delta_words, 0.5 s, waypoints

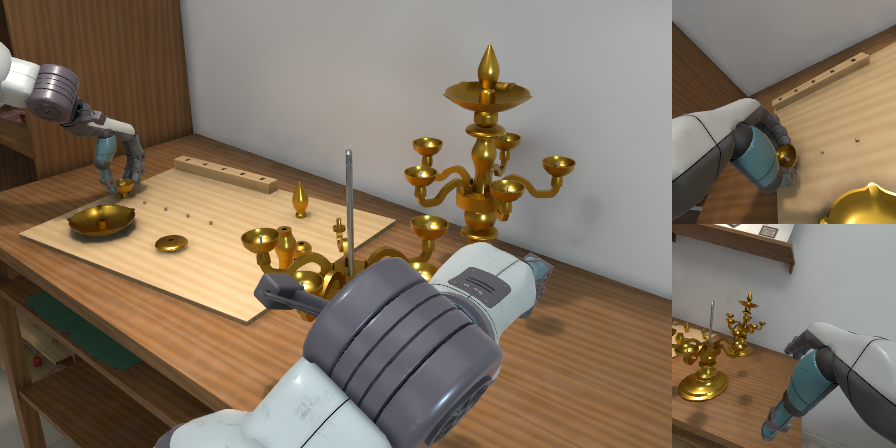R 95 386 566, 3 86 52, 65 -41 64, 119, tips 21 -14 152, 30 130 154, 6 130 155. L -461 614 1553, 2 100 4, -42 4 -90, 41, tips 22 -26 153, 34 -87 155, 9 -88 155. Base. Camera 664, -1 42 91, 100 3 0

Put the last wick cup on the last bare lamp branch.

R right 0t500500500i500500500m500500500 L right 3 up 41 near 5 close 15t501490498i499505499m500506499 B500500500
